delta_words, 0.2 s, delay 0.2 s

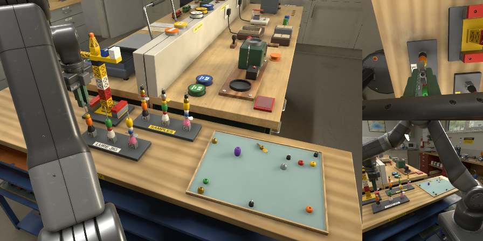R -351 460 777, 0 100 0, 39 0 92, 13. Base. Camera 624, -2 58 82, 100 3 0

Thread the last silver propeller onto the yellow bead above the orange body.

R down 36 away 1 tipaway 0 open 15
